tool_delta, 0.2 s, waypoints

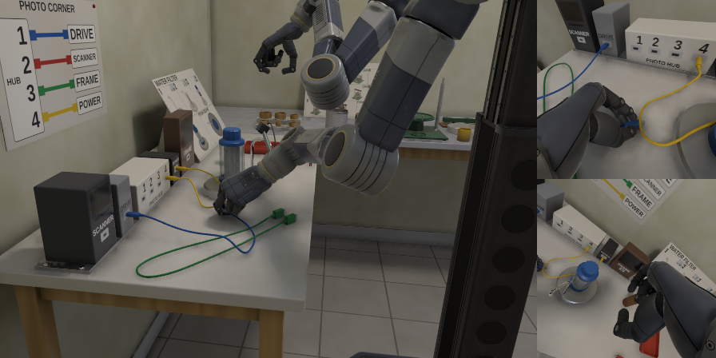R 22 125 1175, 0 100 0, -99 0 14, 17, tips 17 24 106, 17 70 107, 6 44 74, -10 40 66, -21 39 60. L -90 415 959, -30 85 44, 83 0 56, 5, tips 15 -36 125, 25 -55 127, 6 -58 125, -10 -41 57, -22 -40 52. Base. Camera 433, 1 33 94, 100 -2 0

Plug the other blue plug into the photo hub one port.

R500500500499500501499t500500500i500499500m500500500r500500499l499500500 L499500500500500500495t502486496i498508497m500505498r500500499l500500500 B500500500
